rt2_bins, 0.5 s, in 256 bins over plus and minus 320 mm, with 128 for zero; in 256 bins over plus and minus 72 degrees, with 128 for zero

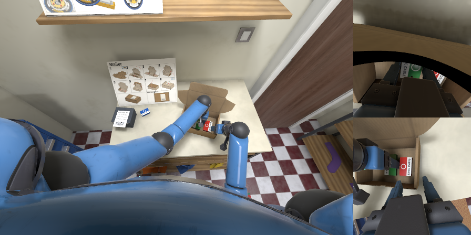R 464 -172 106, 42 15 -90, 6 -99 -14, 55. L 542 -64 22, -1 0 -100, -15 -99 0, 60. Base. Head 8 60. Camera 104 22 825, 49 6 -87, 14 -99 1

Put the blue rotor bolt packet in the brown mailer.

0 128 128 128 128 128 128 106 130 153 158 128 127 116 85 128 128 128 128 128
